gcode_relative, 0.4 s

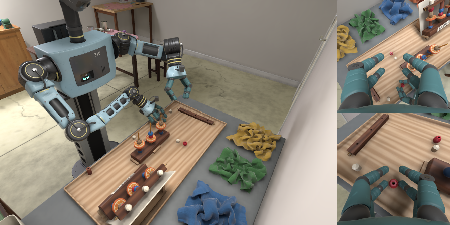R 418 158 33, 63 36 -68, 50 -87 0, 19, tips 19 -17 131, 19 18 131, -19 19 131, -19 -21 132. L 534 131 245, 45 -33 -83, -59 -81 0, 38, tips 19 27 131, 19 -28 131, -19 -29 131, -19 28 131. Base. Camera 910 -486 736, -45 64 -63, 81 59 2

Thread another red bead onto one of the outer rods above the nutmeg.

T1 G91 G1 X-1.1 Y-0.7 Z1.8 A0.0 B0.0 C0.0 S16.9
T1 M100 (thumb) 0.0 -1.2 0.8
T1 M100 (index) 0.0 0.5 0.9
T1 M100 (middle) 0.0 0.1 1.1
T1 M100 (ring) 0.0 1.6 -0.1
T2 G91 G1 X41.9 Y-18.1 Z-80.3 A-3.7 B-5.1 C8.5 S28.1
T2 M100 (thumb) 0.0 -1.8 -0.6
T2 M100 (index) 0.0 2.5 -0.5
T2 M100 (middle) 0.0 2.8 -0.5
T2 M100 (ring) 0.0 -2.3 -0.5
